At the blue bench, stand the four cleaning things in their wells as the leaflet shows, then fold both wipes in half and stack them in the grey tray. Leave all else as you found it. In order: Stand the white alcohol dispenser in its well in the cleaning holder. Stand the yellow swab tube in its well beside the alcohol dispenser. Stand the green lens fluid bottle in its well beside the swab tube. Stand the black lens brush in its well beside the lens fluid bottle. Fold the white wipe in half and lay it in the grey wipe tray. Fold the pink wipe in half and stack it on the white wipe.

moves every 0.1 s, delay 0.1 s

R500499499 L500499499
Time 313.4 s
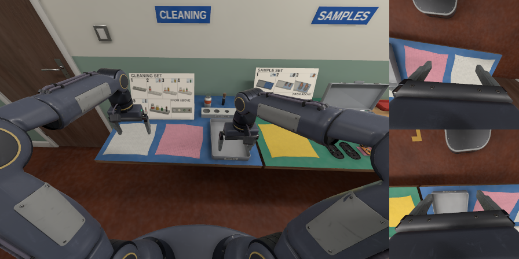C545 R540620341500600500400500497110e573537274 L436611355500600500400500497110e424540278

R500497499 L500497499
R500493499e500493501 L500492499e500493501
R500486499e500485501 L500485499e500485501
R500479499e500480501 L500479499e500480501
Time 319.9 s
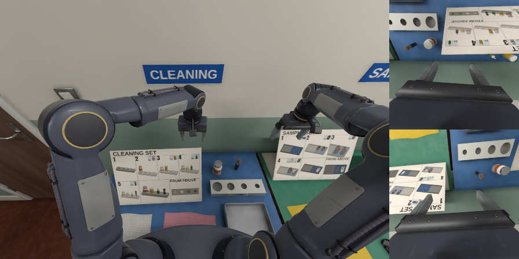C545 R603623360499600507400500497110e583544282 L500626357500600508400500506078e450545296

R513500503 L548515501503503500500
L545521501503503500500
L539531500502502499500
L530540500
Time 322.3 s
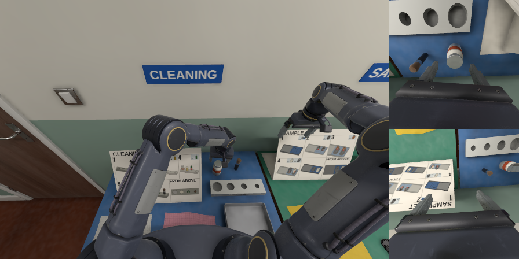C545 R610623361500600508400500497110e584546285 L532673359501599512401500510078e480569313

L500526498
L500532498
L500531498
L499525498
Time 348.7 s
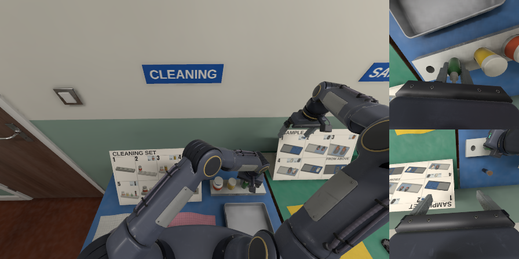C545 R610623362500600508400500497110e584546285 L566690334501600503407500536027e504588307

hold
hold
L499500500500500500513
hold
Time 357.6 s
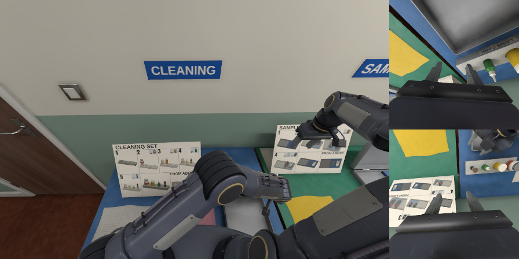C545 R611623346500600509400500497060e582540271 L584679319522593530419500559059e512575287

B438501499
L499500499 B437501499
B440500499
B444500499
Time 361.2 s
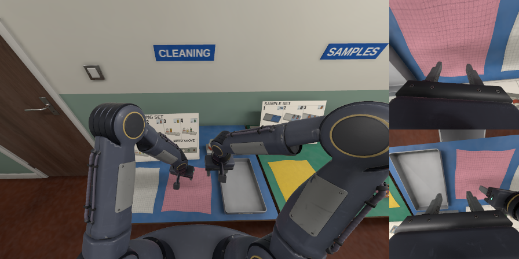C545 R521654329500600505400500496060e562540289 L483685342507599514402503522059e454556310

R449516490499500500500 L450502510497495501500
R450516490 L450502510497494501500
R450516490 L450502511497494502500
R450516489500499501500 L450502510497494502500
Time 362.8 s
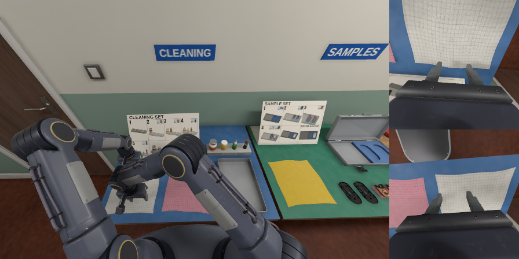C545 R431684311500600500400500495060e491577300 L415689357500600500400500495059e409569308

R473508494500500500500
R487504497
hold
R501499499
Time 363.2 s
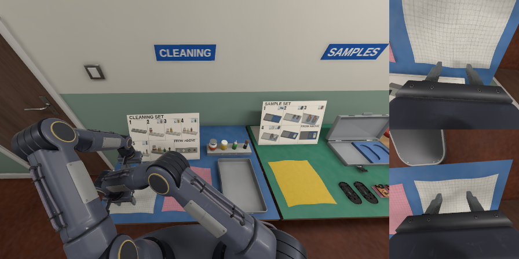C545 R418689309501600500400501495060e483588297 L415689357500600500400500495059e409569308

hold
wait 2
L502499499
R502499500
L502499499
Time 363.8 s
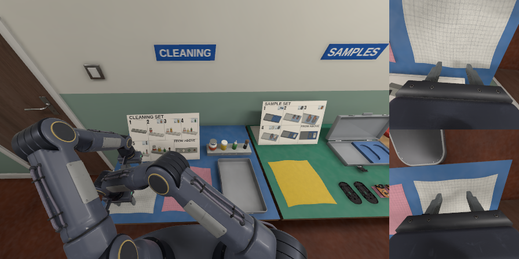C545 R418689309500600500400500495060e483588297 L415689357500600500400500495059e409569308

hold
R502500499
hold
R501504499 L501505499
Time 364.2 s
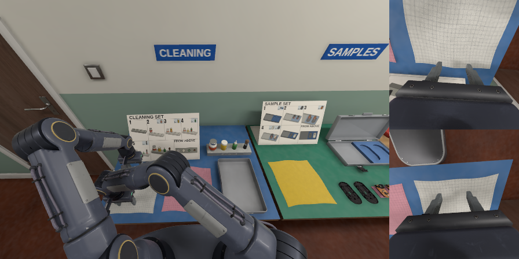C545 R418689309500600500400500495060e483588297 L416689357500600500400500495059e409569308

R501515499 L501515499
R501524499500501500500 L501523500
R500526499 L501526499500501500500
R500523499 L502523499
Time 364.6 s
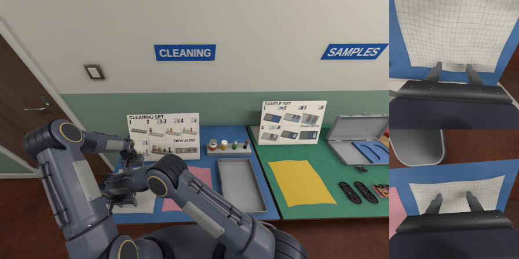C545 R418696309501600500400501495060e482592297 L416696357500600500400500495059e409573311

R501516499 L501516499
R501509499 L501509499
hold
L501508499
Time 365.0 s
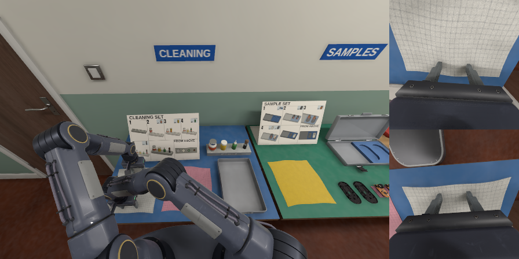C545 R417701310500600500400500496060e480597298 L415701358500600500400500496060e408577315

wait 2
R502505499500500500490 L501505499500500500490
R502502499500500500490 L501502499500500500490
R502501499500500500490 L501501499500500500490
L502501499500500500490
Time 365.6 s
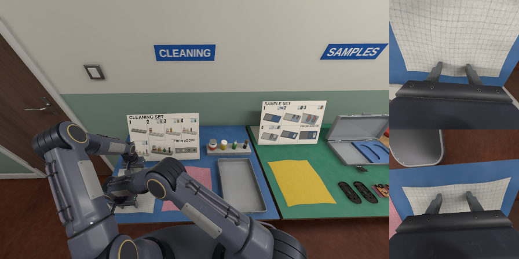C545 R418700309500600500400500495060e480596297 L415701358500600500400500496051e409577314

R502501499500500500490 L502501499500500500490
R501501499500500500490 L502501499500500500490
R501501499500500500490
hold
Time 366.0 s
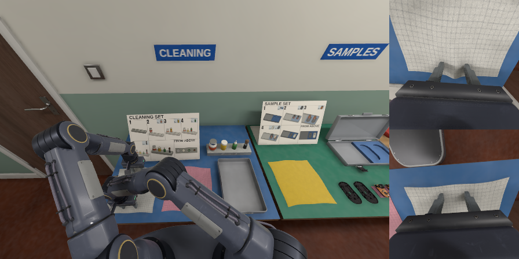C545 R418700309500600500400500496049e480596297 L416701358500600500400500496050e409577314

R502501499501500500490 L501501498500500500490
R502501499501500500490 L501501498500500500490
R501501499500500500490 L501501498500500500490
R501501499500500500490 L501501498500500500490
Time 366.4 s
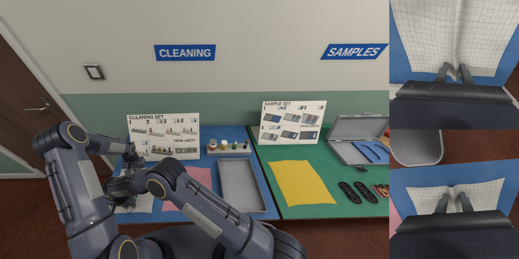C545 R418701309500600500400500496031e480596297 L416701357500600500400500496031e409577314

R501501499500500500490 L501501499500500500490
R501500499500500500490 L501500499499500500490
R502500499500500500494 L501499499500500500494
R502499499500500500494 L501499499500500500494
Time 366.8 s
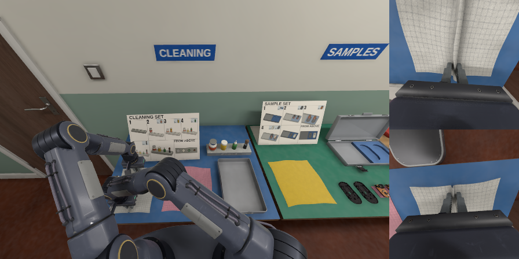C545 R418701309500600500400500496012e480596297 L416701357500600500400500496012e409577314

R501498498 L501498498
R501497498 L501497498500500500495
R501496499 L501496499
R501494499 L501494499
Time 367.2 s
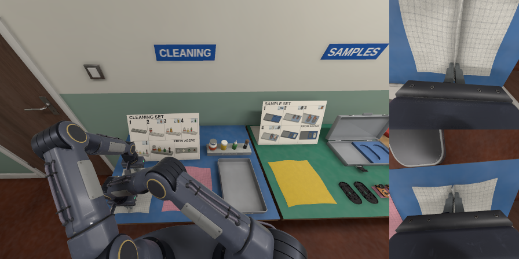C545 R418700309500600500400500496003e481595297 L416700357500600500400500496002e409576313

R501492499 L501492499
R501491499 L501490499
R501489499 L501489500
R501489499 L501489500
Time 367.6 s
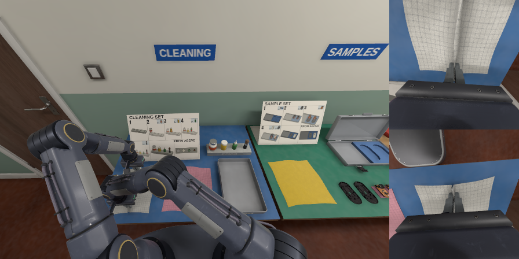C545 R418697309500600500400500496003e481593297 L416697357500600500400500496002e409574312

R501493499 L501493499
hold
hold
R503487500e505494505 L503487499
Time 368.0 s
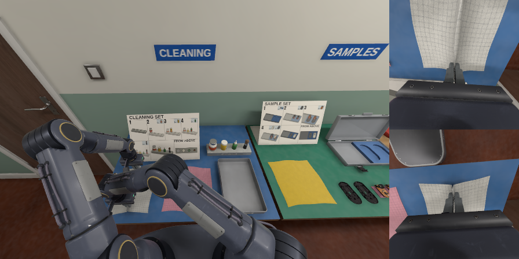C545 R418694309500600500400500496003e482591297 L416694357500600500400500496002e409572311

R506474500e509483504 L506474500
R510465500e513474502 L510465500
R513461500 L513461500
R520461502 L520461501
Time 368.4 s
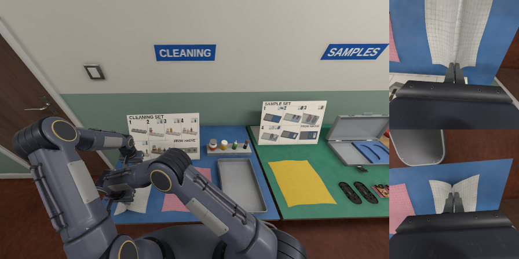C545 R420685309500600500400500496003e486584298 L418685357500600500400500496002e411566307

R528466502500499500500 L526466502499499500500
R533471503 L531471503
R535476503500499499500 L534476503500499500500
R530483503 L528482502
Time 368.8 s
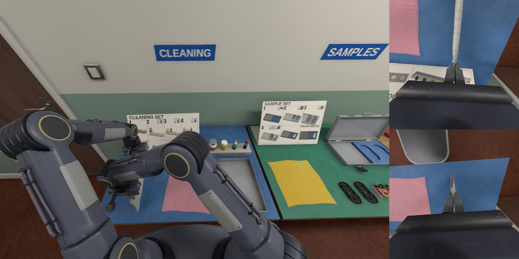C545 R431670310499600500400499495003e497568299 L428670359500600500400500495002e416558302

R521488501 L520488501
R512493500 L511493500
hold
hold
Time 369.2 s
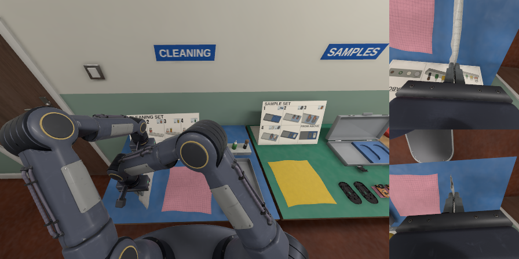C545 R441664312500600500400500494003e504561299 L437664360500600500400500494002e420555302

hold
hold
hold
B500498500
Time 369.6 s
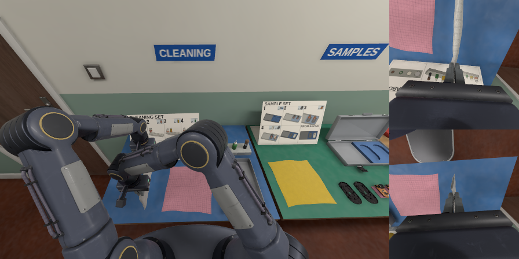C545 R441664312500600500400500494003e504561299 L437664360500600500400500494002e420555302

B499489500
L502499499 B498475500
B498461500
B498451501
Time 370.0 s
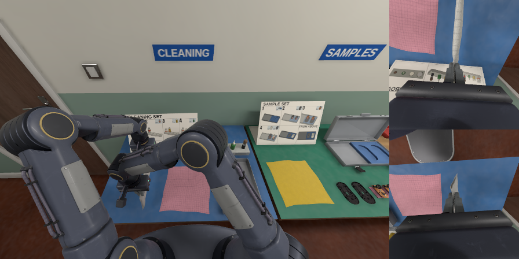C545 R442664312501600500400501494003e506561299 L438665359501600500400501494002e422555302

B497447501
L499500499500499500500 B497446500
B497451500
B498462500
